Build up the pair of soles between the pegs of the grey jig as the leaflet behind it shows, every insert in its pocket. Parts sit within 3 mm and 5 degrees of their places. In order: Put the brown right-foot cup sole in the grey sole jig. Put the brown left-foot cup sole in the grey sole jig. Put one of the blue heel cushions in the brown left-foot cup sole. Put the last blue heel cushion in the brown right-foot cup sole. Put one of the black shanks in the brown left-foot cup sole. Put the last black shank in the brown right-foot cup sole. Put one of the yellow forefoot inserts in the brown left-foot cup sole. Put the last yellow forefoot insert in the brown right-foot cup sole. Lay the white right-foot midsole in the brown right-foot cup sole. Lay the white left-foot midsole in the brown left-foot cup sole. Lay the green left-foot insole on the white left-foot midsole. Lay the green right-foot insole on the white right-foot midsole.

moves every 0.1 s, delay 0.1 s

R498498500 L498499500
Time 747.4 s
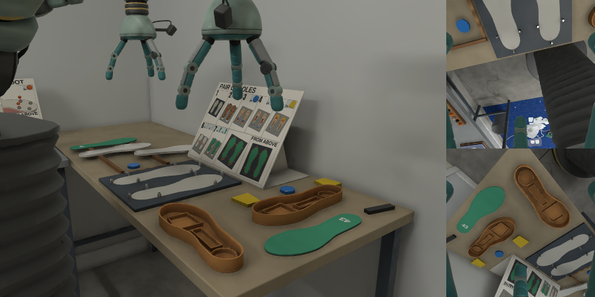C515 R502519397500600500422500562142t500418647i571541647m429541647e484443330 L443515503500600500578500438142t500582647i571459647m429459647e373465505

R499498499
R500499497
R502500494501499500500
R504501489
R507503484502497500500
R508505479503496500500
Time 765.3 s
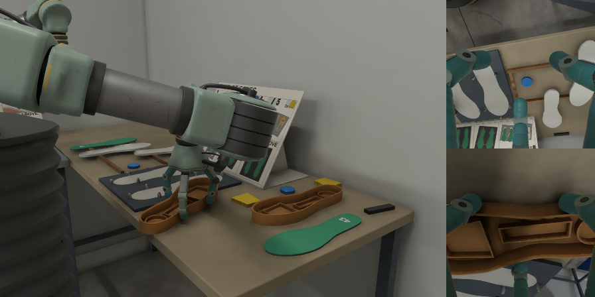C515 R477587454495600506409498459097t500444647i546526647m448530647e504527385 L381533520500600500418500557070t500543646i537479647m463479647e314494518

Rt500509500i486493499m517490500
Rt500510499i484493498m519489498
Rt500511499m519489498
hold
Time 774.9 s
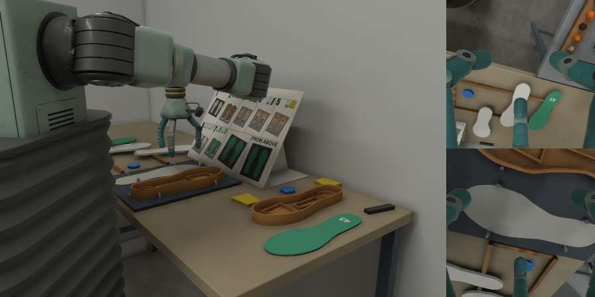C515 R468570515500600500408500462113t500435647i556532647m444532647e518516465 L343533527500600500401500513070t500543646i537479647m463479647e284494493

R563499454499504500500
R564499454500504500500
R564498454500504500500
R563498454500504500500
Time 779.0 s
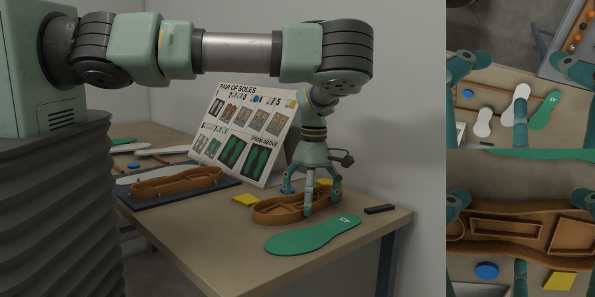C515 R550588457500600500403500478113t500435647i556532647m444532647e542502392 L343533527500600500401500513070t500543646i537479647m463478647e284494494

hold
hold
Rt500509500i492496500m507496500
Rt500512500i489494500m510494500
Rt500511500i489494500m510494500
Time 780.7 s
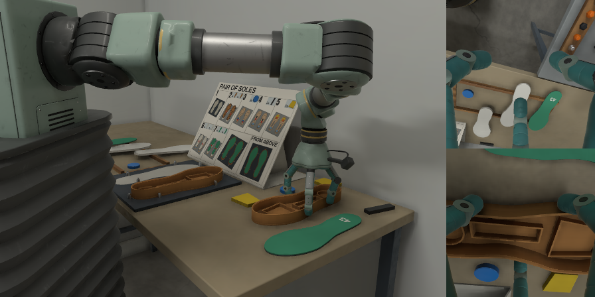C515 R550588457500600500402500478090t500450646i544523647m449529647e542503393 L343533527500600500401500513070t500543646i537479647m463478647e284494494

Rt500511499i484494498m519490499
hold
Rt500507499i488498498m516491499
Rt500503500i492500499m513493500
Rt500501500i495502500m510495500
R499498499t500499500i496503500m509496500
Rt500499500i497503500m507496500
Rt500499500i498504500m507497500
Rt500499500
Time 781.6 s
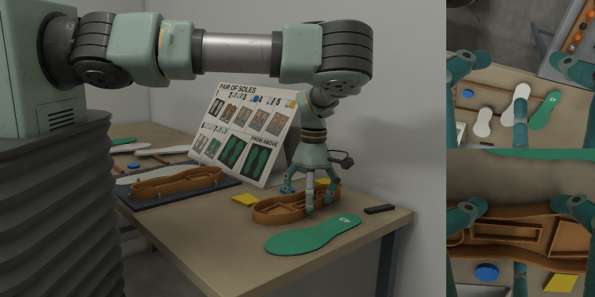C515 R550588457500600500403500478086t500453647i541519646m448529646e542503393 L343533527500600500401500513070t500543646i537479647m463478647e284494494

Rt500501500i496503500m508496500
R499498498t500502500i495501500m510495500
Ri494501500m511494501
hold
Rt500501500i496502500m509496500
Rt500499500i497503500m508496500
R500497499i498503500m507497500
R500492499
R500483500t500501500i496502500m509496500
R499466500500499500500t500503500i494501499m511494500
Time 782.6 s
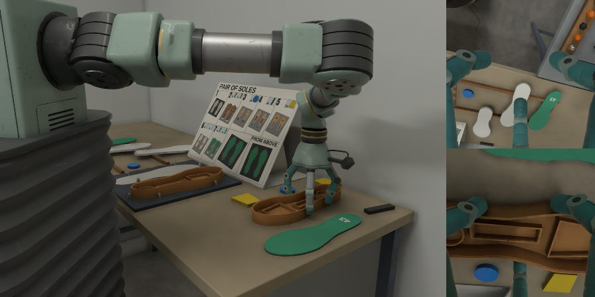C515 R550588457500600500402500478087t500452647i542520647m447530647e541502392 L343533527500600500401500513070t500543646i537479647m463478647e284494494

R499449500500496500500i493500499m512494500
R498435500500490500500i494501499m511494500
R496427500500484500500t500501500i496502500m509496500
R489426503500475501500t500499500i497503500m508496500
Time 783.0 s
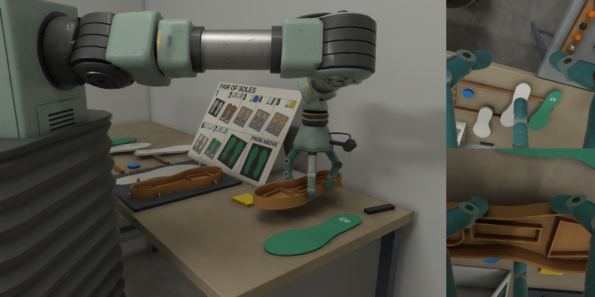C515 R551573457500600500404500473086t500453647i541519646m448529646e541499388 L343533527500600500401500513070t500543646i537479647m463478647e284494494

R479429507500468501500i498503500m507497500
R464440513500461501500t500498500i499504500m506497500
R450453519500457500500t500499500i497503500m507496500
R439470524500455500500t500501500i495501500m510495501
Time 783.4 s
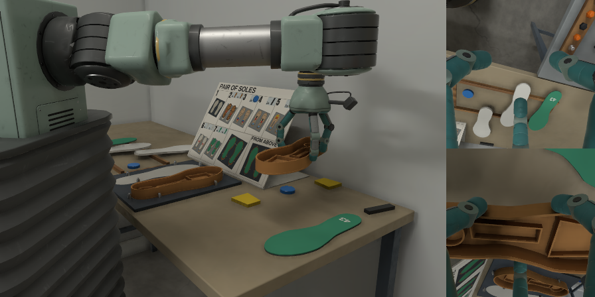C515 R544552460500600500418500442087t500452647i542520646m447530646e541498391 L343533527500600500401500513070t500543646i537479647m463478647e284494494

R433483526500455500500t500505499i491499499m513493500
R430492527500455500500i491499499m514493500e503514550
R429496527500454500500m513493500e500513556
R429498528500454500500t500501500i494501500m511494500e497511561
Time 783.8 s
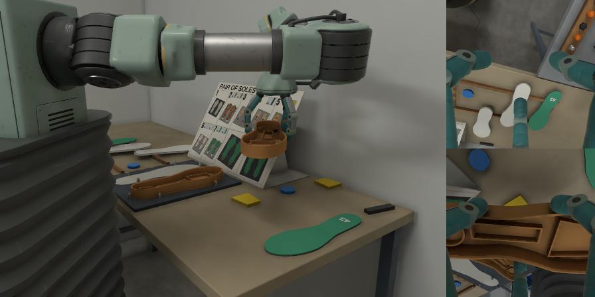C515 R524547469500600500455500411085t500453646i541519646m448530647e542502404 L343533527500600500401500513070t500543646i537479647m463478647e284494494

R429498529500454501500t500500501i496502500m509495500
R430498530500454501500t500499500i497503500m508496500
R431498532500454501500t500499500i498503500m507497500
R432499535500454500500
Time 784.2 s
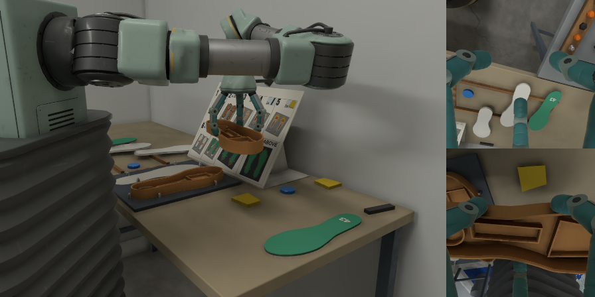C515 R502547478500600500503500400087t500452647i542520647m448529647e540505424 L343533527500600500401500513070t500543646i537479647m463478647e284494494

R434499538500455500500t500502500i495501500m510495500
R436498541500455500500t500504500i492500499m513493500
R438498544500455501500i491499499
R439498546501454501500i493500499m512494500
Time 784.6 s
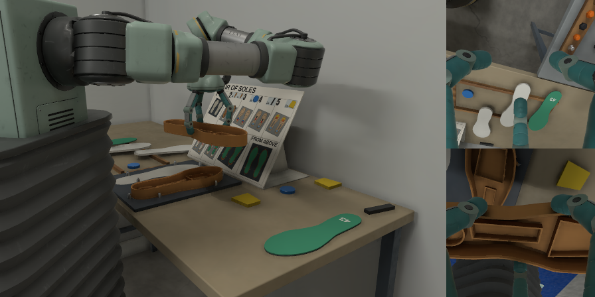C515 R482547490500600500550499413086t500453647i541520646m448530646e531505448 L343533527500600500401500513070t500543646i537479647m463478647e284494494

R440498547501454501500t500501500i495502500m510495500
R441498548501454500500t500499500i497503500m508496500
R441500547501454500500i498503500m507497500
R443506547501455500500t500498500i498503500m506497500
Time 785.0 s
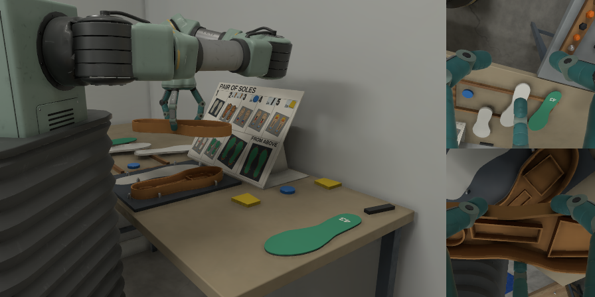C515 R462547508500600500588500453087t500452647i542520647m448530646e517501467 L343533527500600500401500513070t500543646i537479647m463478647e284494493

R445515545501455500500t500500499i497502500m508496500e448501545
R453530538501458500500t500502499i494501499m510495500
R462545531501462500500t500505500i491499499m513493500
R476558520500469500500t500504500
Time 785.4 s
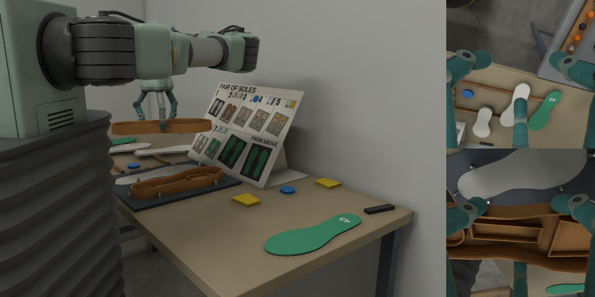C515 R447553520500600500600500492086t500452646i542520646m448530646e503503479 L343533527500600500401500513070t500543646i537479647m463478647e284494493

R487565511500476500500t500502500i494500499m511494500
R495561503501485501500t500501500i496502500m509495500
R499552500501491501500t500499500i497503500m508496500
R500534499t500499500i498503500m507497500
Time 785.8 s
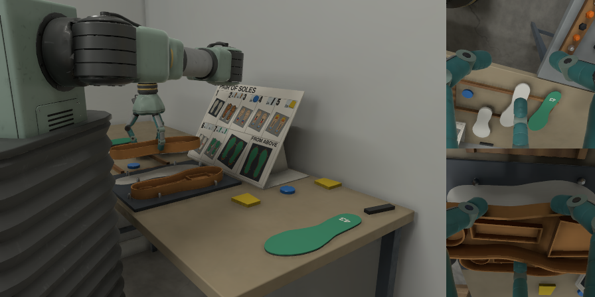C515 R442572524500600500598500518086t500453646i541520646m448530646e499513481 L343533527500600500401500513070t500543646i537479647m463479647e284494493

Rt500499500i498503500m506497500
Rt500501500i496502500m508496500
Rt500502500i494501500m510495501
Rt500503499i493500499m511494500
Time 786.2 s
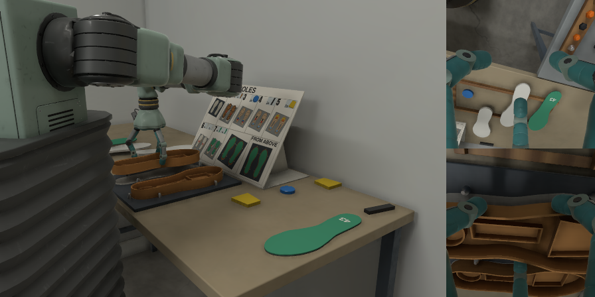C515 R442579524500600500598500520087t500452646i542520646m448530646e498516481 L343533527500600500401500513070t500543646i537479647m463478647e284494493

hold
R501498498t500501500i495501500m510495500
Rt500500501i497502500m508496500
R501501498500500499500t500499500i498503500m507497500
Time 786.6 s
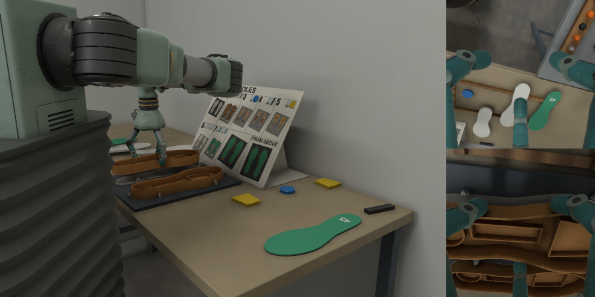C515 R442579524500600500598500520086t500452646i541520646m448529646e498516481 L343533527500600500401500513070t500543646i537479647m463478647e284494493

R501506499500500498500
R501511499t500501500i496502500m509496500
R501513499t500502500i494501499m511495500e495512500
R501513499t500503500i493500499m511494500
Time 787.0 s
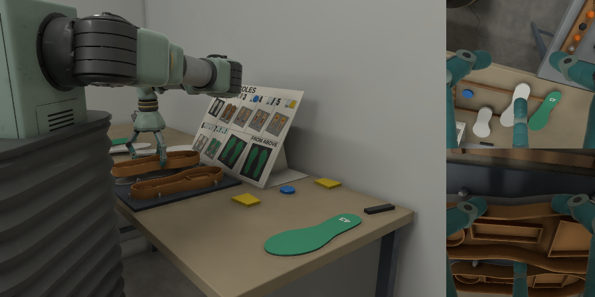C515 R442581524501600500598499520087t500452646i542520646m448530646e498518481 L343533527500600500401500513070t500543646i537479647m463478647e284494493

R501511499t500502500
R501509499t500501500i495501500m509495500
Rt500499500i497502500m508496500
Ri498503500m507497500
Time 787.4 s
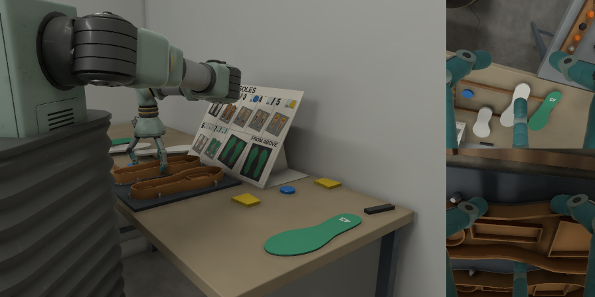C515 R443585524501600500598499520086t500453646i541520646m448529646e497521480 L343533527500600500401500513070t500543646i537479647m463478647e284494493

Rt500499500
Rt500501500i496502500m508496500
Rt500502500i494501500m510495500
Rt500503500i493500500m511494501
Rt500502500i494501500
Rt500501500i496502500m509495501
R502499498t500499500i497502500m508496500
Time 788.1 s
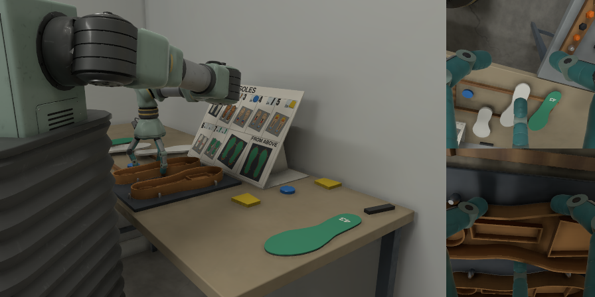C515 R443586524501600500598499520086t500453646i542520647m448530647e497521480 L343533527500600500401500513070t500543646i537479647m463478647e284494493

hold
Rt500501500i496502500m509496500
Rt500503500i493500499m511494500
Rt500504500i492500499m513494500
Rm512494500
Rt500502500i494501500m511495500
Rt500501500i496501500m510495500
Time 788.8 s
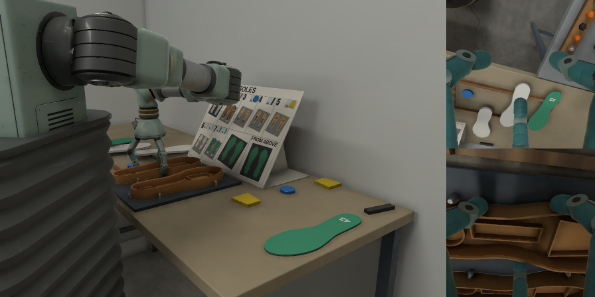C515 R443586524501600500598499520086t500452647i542520647m448529647e497521480 L343533527500600500401500513070t500543646i537479647m463478647e284494493

Rt500497500i500504500m507497500
Rt500489500i508508500m501500500
Rt500485500i513511500m497503500
R501499499t500486500i513512500m496503500
Rt500493500i509509499
Ri503503500
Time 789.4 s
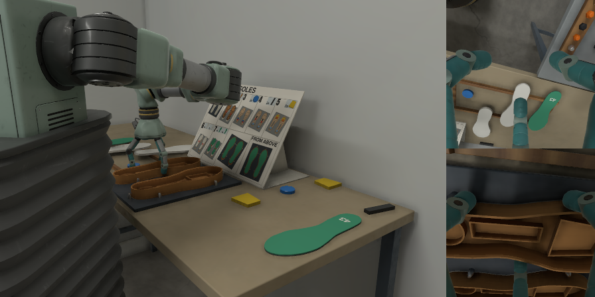C515 R443586524501600500598499520110t500437647i554531647m445532647e497521480 L343533527500600500401500513070t500543646i537479647m463478647e284494493

hold
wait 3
R501495499
R501489499
R501476499
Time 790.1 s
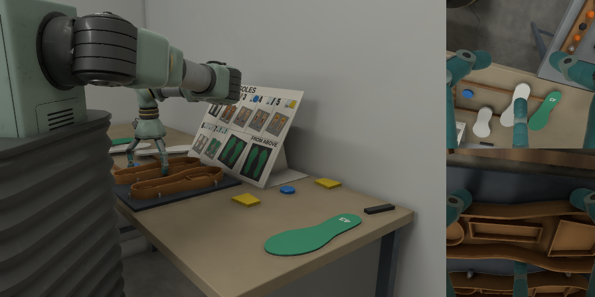C515 R443586524501600500598499520113t500436647i556532647m444532647e497520480 L343533527500600500401500513070t500543646i537479647m463478647e284494493

R500465498
R500468499
hold
hold
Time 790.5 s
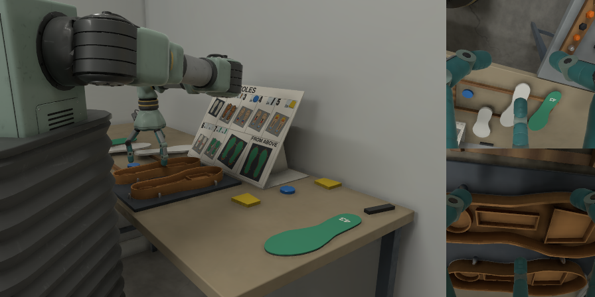C515 R443577524501600500598499520113t500436647i556532647m444532647e498514481 L343533527500600500401500513070t500543646i537479647m463478647e284494493

hold
hold
hold
R498497501t500510500i494496500m507496500 Lt500492500i493504500m507504500
R496496503t500514500i490494500m510494500 Lt500488500i490506500m510506500
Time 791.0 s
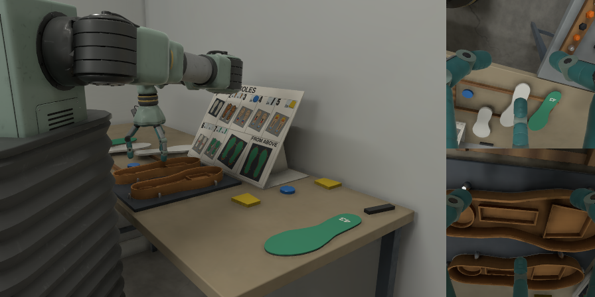C515 R443576524501600500598499520112t500436647i556532647m444532647e498514481 L343533527500600500401500513069t500542646i537479647m463479647e284494493

R493496507m510494500 Lt500489500i490506500m510506500
R490497509t500505500i490494500m510494500 Lt500489500i489506500m510506500
R488498512t500502500i490494500m510494500 Lt500499499i497501499m503501499
R486498514500499500500t500502500i490494500m510494500 Lt500491497i489506496m511506496
